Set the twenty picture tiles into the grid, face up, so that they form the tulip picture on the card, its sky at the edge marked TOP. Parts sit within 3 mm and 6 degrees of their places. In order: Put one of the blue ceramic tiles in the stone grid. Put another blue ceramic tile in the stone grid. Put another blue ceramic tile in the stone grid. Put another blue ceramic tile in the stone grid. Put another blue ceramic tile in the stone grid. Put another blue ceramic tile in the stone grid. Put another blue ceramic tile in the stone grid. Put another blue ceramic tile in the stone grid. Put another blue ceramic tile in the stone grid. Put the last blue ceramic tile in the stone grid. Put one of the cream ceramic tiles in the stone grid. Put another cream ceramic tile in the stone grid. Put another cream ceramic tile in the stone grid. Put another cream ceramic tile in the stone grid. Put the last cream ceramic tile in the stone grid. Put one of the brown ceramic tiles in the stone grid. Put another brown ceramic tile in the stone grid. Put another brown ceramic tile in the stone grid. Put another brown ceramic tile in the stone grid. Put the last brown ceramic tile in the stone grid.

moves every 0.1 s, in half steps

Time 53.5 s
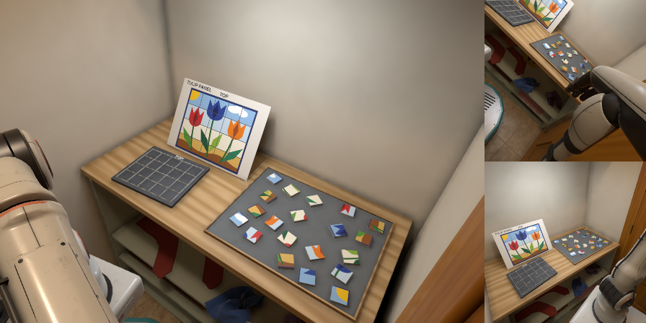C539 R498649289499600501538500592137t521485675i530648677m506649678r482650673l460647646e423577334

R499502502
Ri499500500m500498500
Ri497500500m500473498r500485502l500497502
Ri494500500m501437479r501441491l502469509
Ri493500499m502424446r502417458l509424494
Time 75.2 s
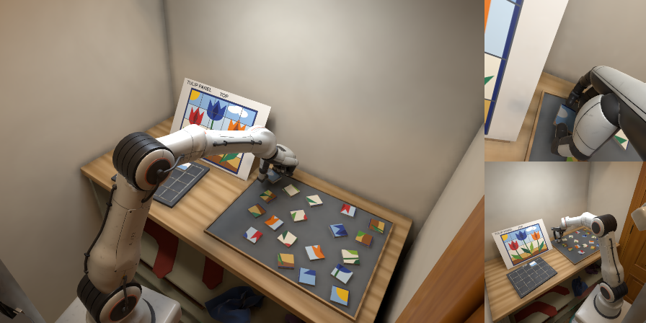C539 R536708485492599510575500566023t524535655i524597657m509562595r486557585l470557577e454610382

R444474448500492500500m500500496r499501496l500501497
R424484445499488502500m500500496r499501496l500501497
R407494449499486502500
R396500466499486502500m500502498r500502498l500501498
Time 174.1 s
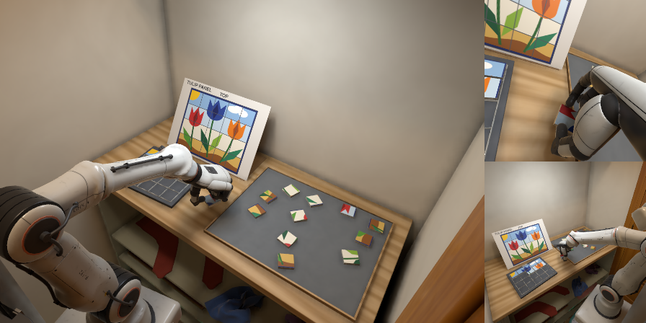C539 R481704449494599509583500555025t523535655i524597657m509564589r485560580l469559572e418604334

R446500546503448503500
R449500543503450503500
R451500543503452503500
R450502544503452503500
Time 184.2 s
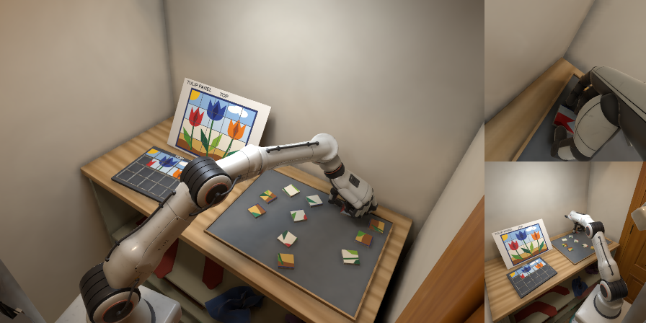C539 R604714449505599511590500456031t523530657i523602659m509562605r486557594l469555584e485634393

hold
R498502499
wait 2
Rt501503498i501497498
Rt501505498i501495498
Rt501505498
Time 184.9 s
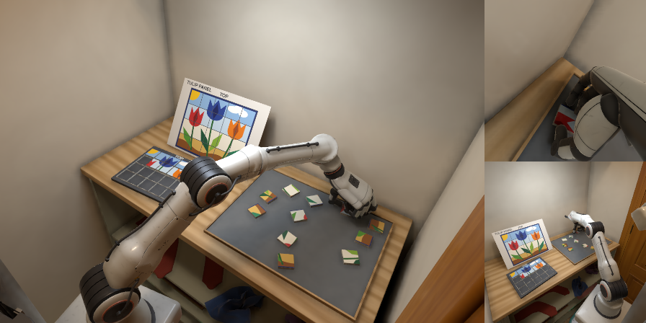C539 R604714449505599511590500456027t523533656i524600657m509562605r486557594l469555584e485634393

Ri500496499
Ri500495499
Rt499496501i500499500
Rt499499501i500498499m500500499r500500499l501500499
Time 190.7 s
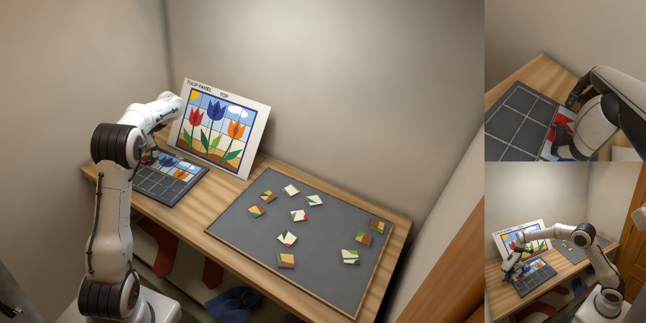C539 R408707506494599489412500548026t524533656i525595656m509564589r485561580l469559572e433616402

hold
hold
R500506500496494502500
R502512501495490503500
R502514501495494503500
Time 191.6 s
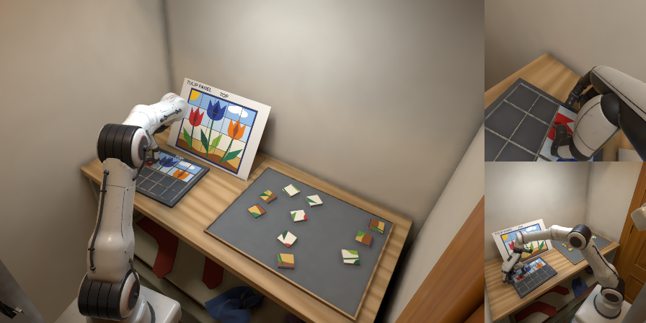C539 R408710506492598484410500544026t524533656i525595656m509564589r485561580l469559572e434619408

hold
hold
Rt500504499i500496498
Rt500501500i500499500
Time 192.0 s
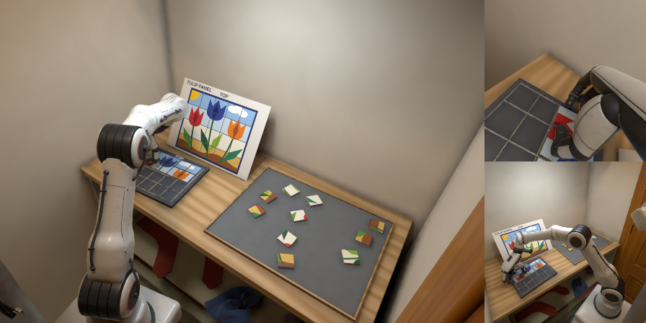C539 R408711506492598484410500544026t523532656i524594656m509564589r485561580l469559572e434619408

Rt500499500i500501500
R501502498t500498500i500502500
Rt500497500i500503500
Rt500498500i500504500m500499503r500499502l500499502
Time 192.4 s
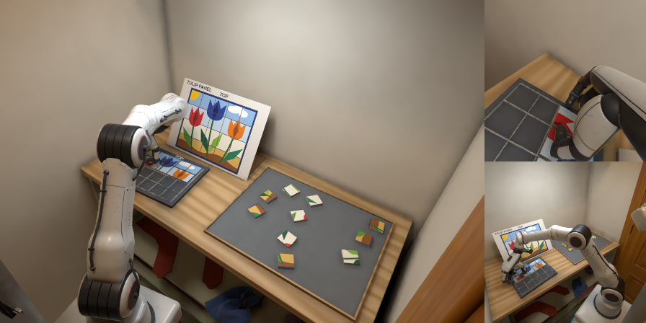C539 R408711506492598484410500544029t523531656i524597656m509564589r485561580l469559572e434619408

hold
hold
Rt500499500
hold
Rt499498500
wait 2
R501494498
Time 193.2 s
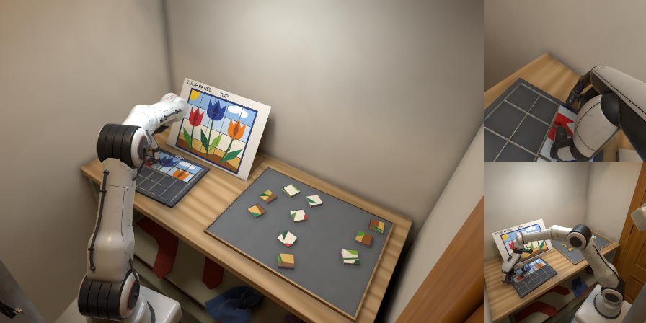C539 R408711506492598484410500544031t523529655i524599656m509563592r486560582l468558574e434619408

R501488498
Rt500502500i499500500m500499504r500499503l501498503
R498498499t500504499m500499508r500498506l501498504
Rt501504499m500500509r500499506l501499503
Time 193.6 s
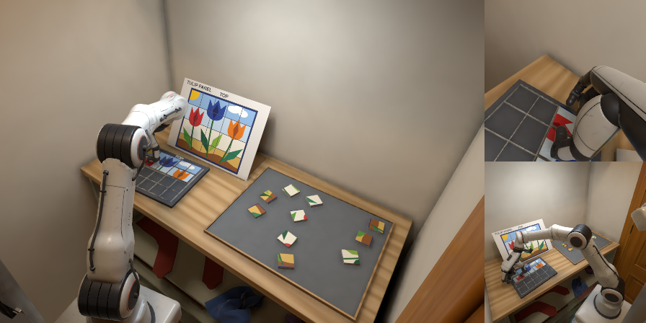C539 R408709506492598484410500544029t523531655i524599656m509562596r486558585l469557577e434619407

Rm500500508r500500505l501500502
R501500498m500500505r500501504l501500502
R501492498m500500503r500500503l500500502
R501486496m500500502r500500503l500500502
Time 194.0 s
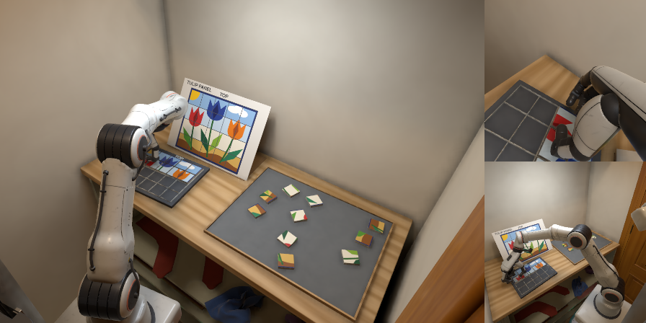C539 R408708506492598484410500544027t524533655i524599656m509562604r486559591l469557580e434619407

R496488483r500499502l500500502
R490496471r500499502l501500502
R487500466l501500502
R486502467l501500502
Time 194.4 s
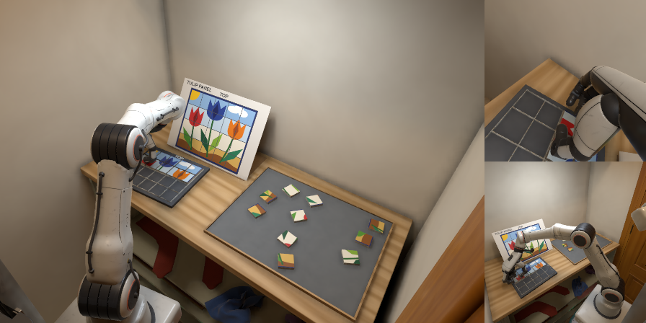C539 R406706501492598484410500544027t524533654i524599656m509562605r486557593l469556582e433615402

R491502480l500499502
hold
R501502498
hold
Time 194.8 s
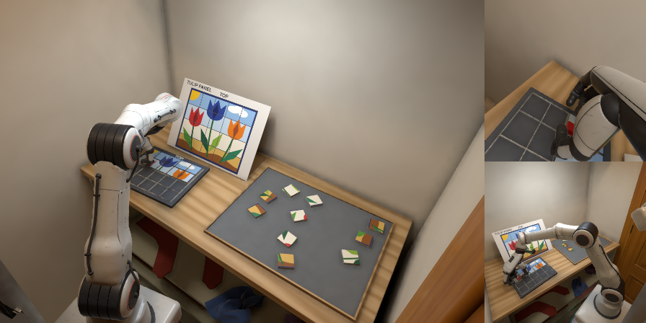C539 R405707499492598484410500544027t524533654i524599656m509562605r486557593l469555584e433614400

hold
hold
Rt501507500i501495500
Rt501513500i501489500
Rt500512500i501488500
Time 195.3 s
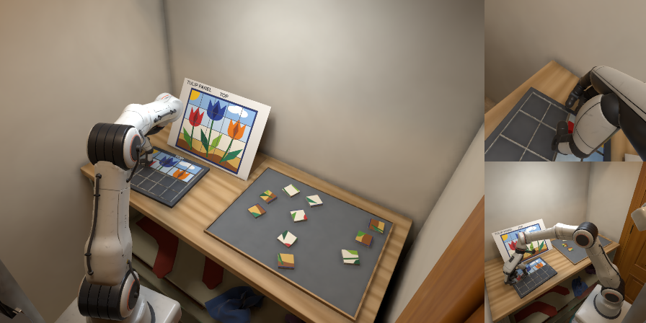C539 R405707499492598484410500544014t524542655i524592656m509562605r486557593l469555584e433614400

Rt500508500i501494500
Rt500504500i501495500
Rt500493500i500498500l501500500
Rt500496499i500495499m500500497r500500497l501500498
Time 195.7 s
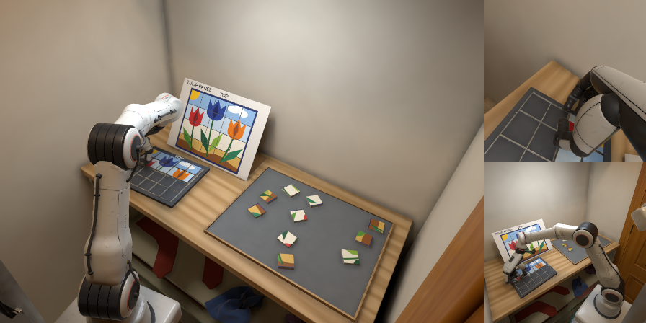C539 R405707499492598484410500544009t524543655i525586657m509562605r486557593l470555584e433614400

Rt500501500i500499500m499500500r500500501l501500500
Rt500503500i500499500m500500501r500500501
Rt500505499i500497499m500500499r500500499l500500499
R501506498t500501500i500499500m500500501r500500501l500500501
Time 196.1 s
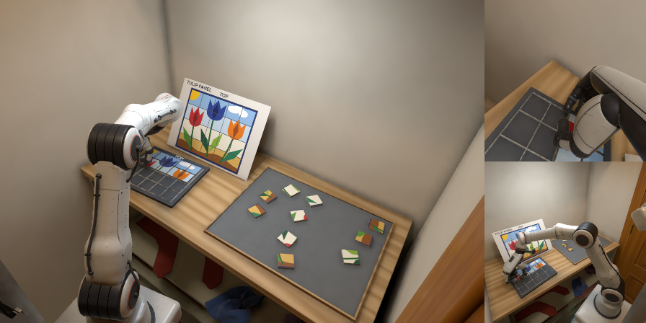C539 R405707499492598484410500544005t524547654i525583656m509562603r486557593l470556583e433614400

R501514498t500503499i500498499m499500500r500500499l501500500
R500520500t500501501i500502501m500500502r500500501l500500501
R502516501
R503510503t500501501l500500501
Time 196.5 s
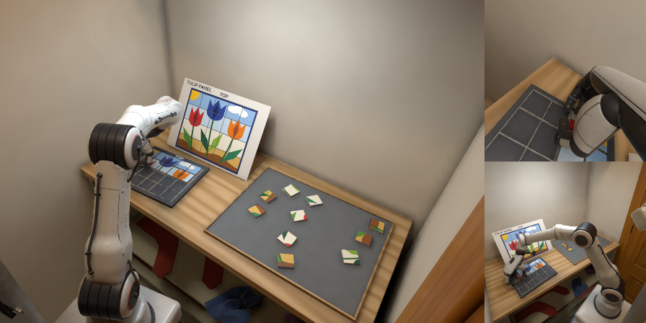C539 R405710499492598484410500544004t524548655i526585657m509561605r486557593l469555584e433615401

R503506505
R504504508
R505502509
R506500508
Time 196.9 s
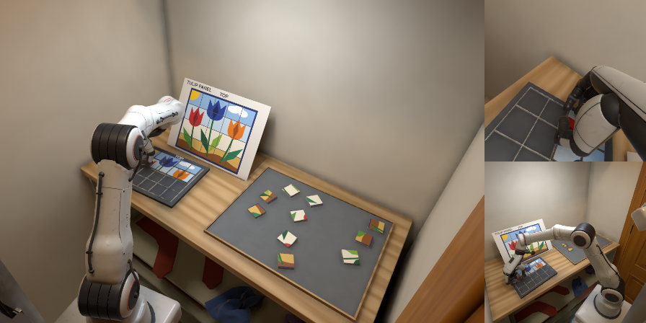C539 R406711501492598484410500544003t524549655i526585657m509561605r486557594l470555585e433616403

R506500508
R505502509
R507502511
R507496511
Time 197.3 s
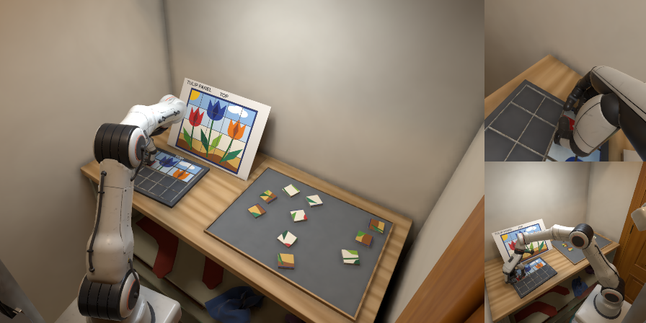C539 R407711503492598484410500544003t524549655i526585657m509561605r486557594l470555585e434617405

R508488515
R505488512
R503494505
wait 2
Rt500494500i499505500
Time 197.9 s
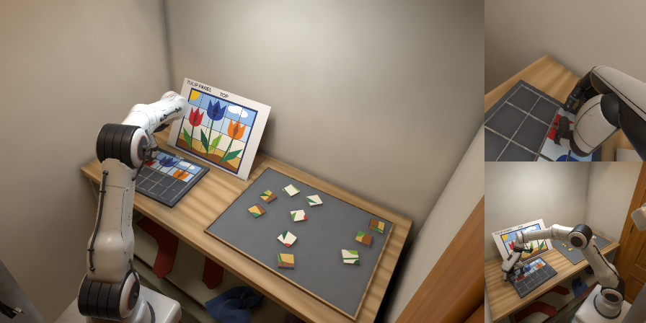C539 R408708505492598484410500544003t524549655i526585657m509561605r486557594l470555585e434619407

Rt499489500i498510500
Rt499485502i498513499
hold
Rt500495500
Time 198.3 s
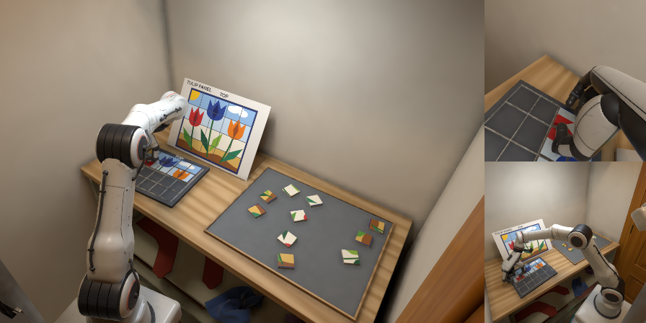C539 R408708505492598484410500544022t523536656i524597656m509561605r486557594l470555585e434619407

Rt500499498
hold
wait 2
R500504500
hold
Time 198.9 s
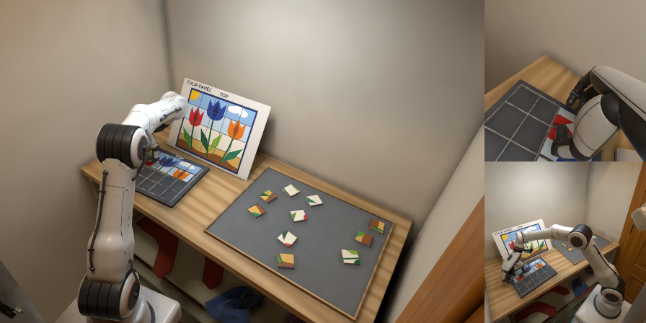C539 R408709505492598484410500544026t523533654i524599656m509561605r486557594l470555585e434619407

hold
hold
R501492498t500498500i500502500
R503484497t499497502i499503502
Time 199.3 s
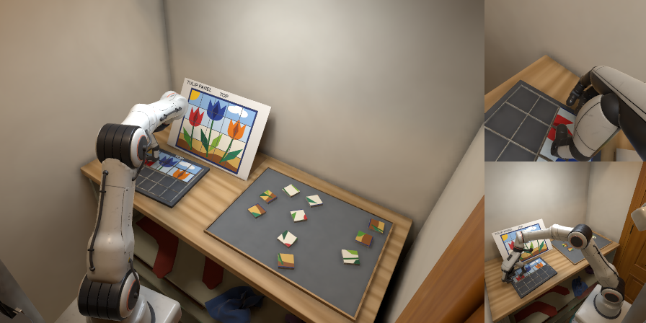C539 R408708506492598484410500544026t523533654i523600656m509561605r486557594l470555585e434619407

R514480493500506500500
R529482490500512500500
R551488482500520500500t500500501
R569496474501528498500
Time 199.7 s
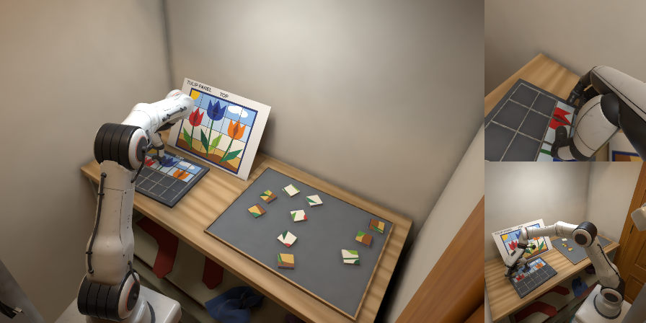C539 R415704504491598485414500552030t523530657i523602658m509562605r486557594l470555585e436615402

R585500469501536498500
R599500465501542498500
R602502462500544500500
R604502459500544500500
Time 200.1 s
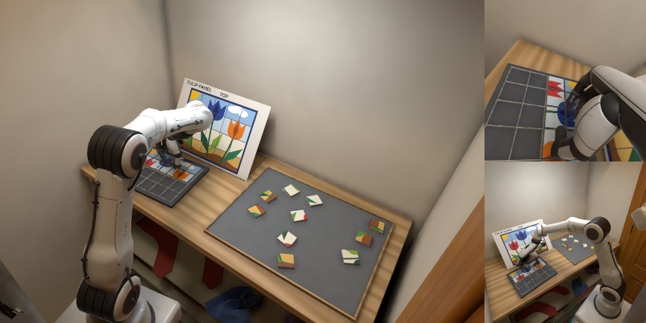C539 R437704496486598490438499578030t523531657i523602658m509562605r486557594l470555585e439609389

R603502460500542497500
R604500462501544496500
R600500464500542497500
R600502461500542497500
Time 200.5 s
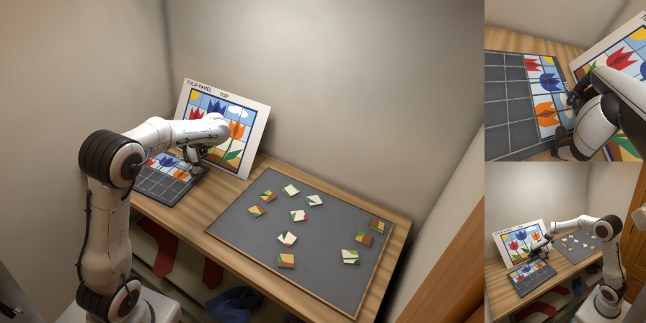C539 R460704488483599495467499594030t523531657i523602658m509562605r486557594l470555585e440605378

R603502460498544496500
R602500462498544496500
R603500463498542496500
R603502463498542496500
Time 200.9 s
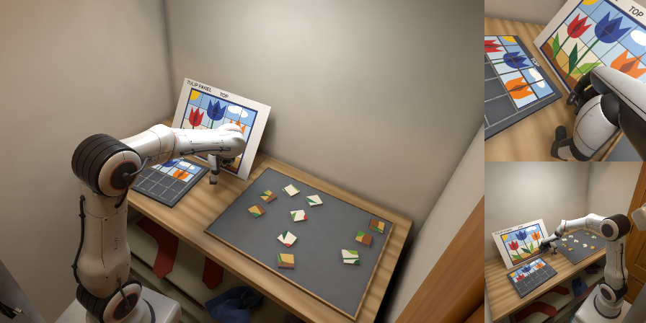C539 R483704480483599500500500600030t523531657i523602658m509562605r486557594l470555585e440604371

R602502465498544496500
R602502465498544496500
R603502466499542494500
R604500469499542494500
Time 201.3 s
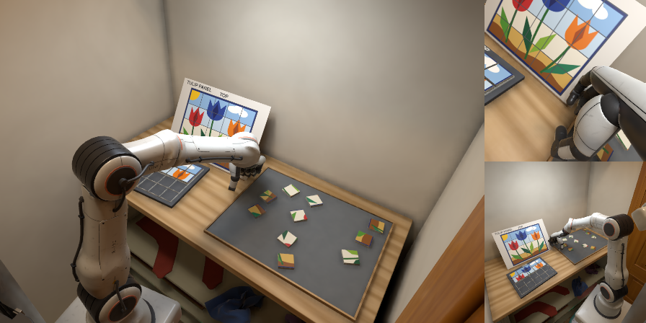C539 R506704473485599505533500594030t523531657i523602658m509562605r486557594l470555585e441603368

R605500470498544496500
R604502472498544496500
R604502472498544496500
R605500473498544496500
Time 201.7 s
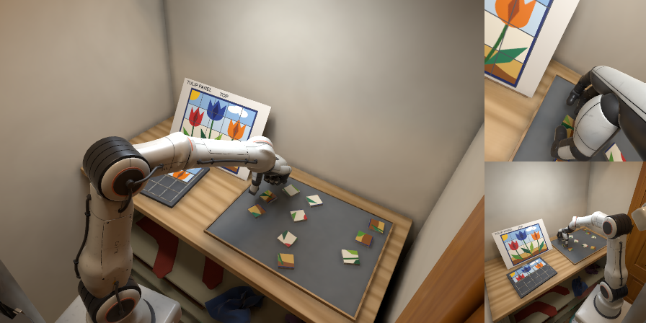C539 R529704466488599509562501578030t523531657i523602658m509562605r486557594l470555585e445604369

R606502476498544496500
R606502479498544496500
R603500482498544496500
R604500485498542496500
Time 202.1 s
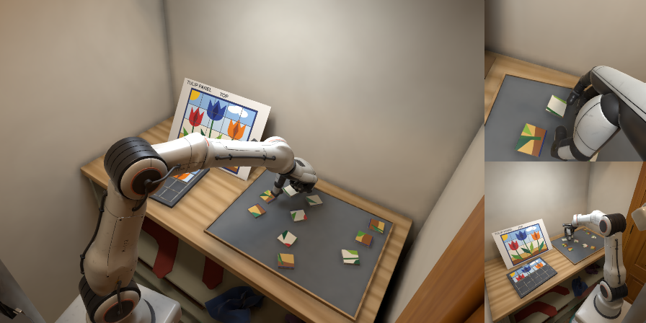C539 R552704462491599512585501553030t523531657i523602658m509562605r486557594l470555585e453607373

R600502486498540496500
R591506490497538495500
R573510493497530495500
R555514496498522496500
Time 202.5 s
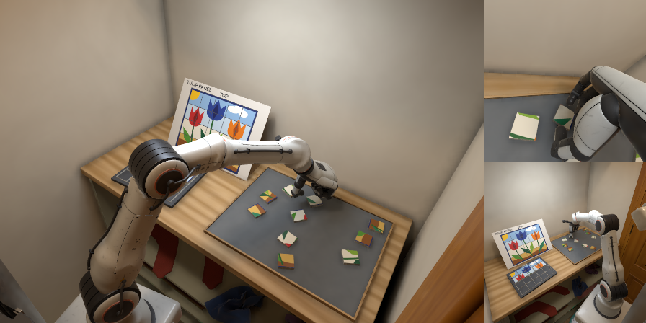C539 R569705460495599512595501532030t523531657i523602658m509562605r486557594l470555585e462612379

R534514497498514496500
R518512500498508496500
R507508501
hold
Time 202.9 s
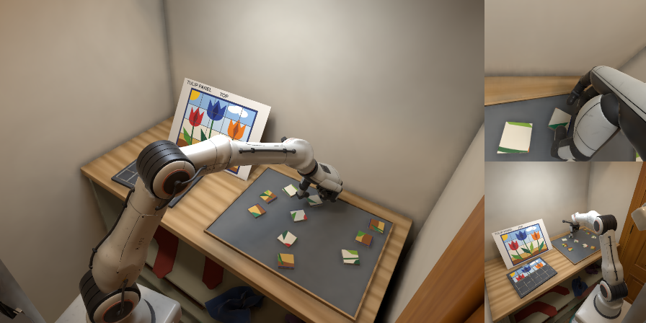C539 R574708459497599512597500525030t523531657i523602658m509562605r486557594l470555585e465614381

hold
hold
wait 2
R497502500
hold
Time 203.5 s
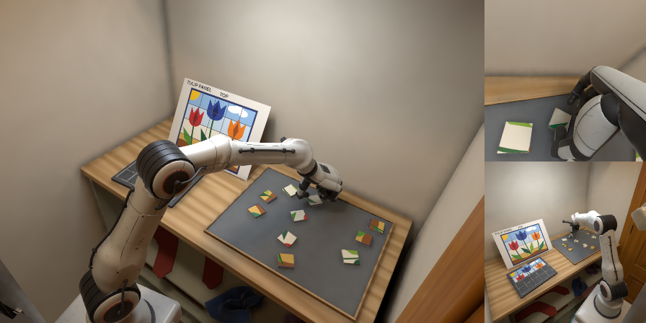C539 R574708459497599512597500525030t523531657i523602658m509562605r486557594l470555585e465614381

hold
hold
R499514502
R498526506500498500500
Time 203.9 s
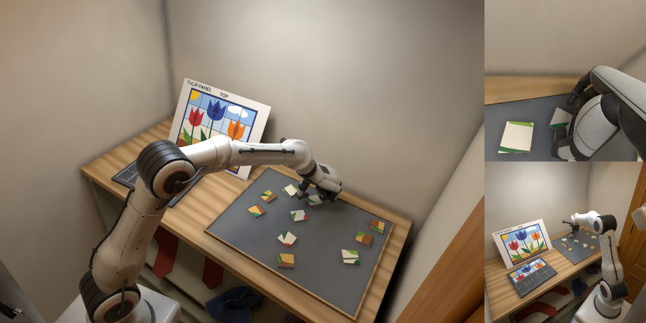C539 R574708460497599512597500525030t523531657i523602658m509562605r486557594l470555585e465614381

R497530503
R499522502
R498516499
R500510500
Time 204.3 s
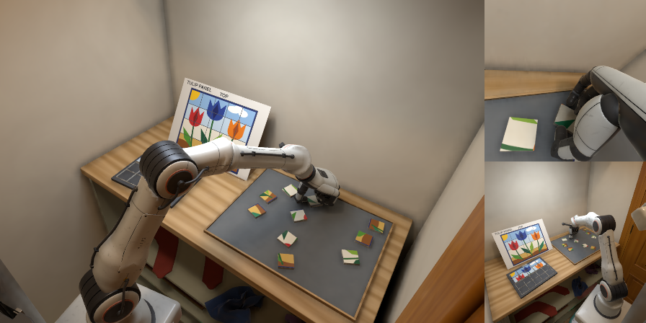C539 R574714460497599512597500526030t523531657i523602658m509562605r486557594l470555585e467615382

hold
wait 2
R498502499t501505498i501495499
hold
Ri501496499
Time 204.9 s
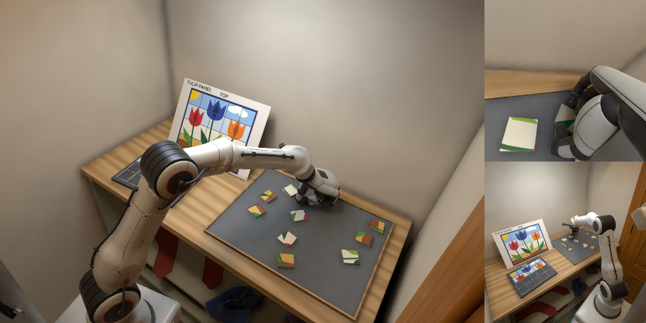C539 R574714460497599512597500526026t523533656i523599657m509562605r486557594l470555585e467615382

Rt499497500i500496499
Rt499499501l500500499
Rt500501500i501496498m500500497r500501497l500501497
R498496499t500503500m500499495r500500496l501500496
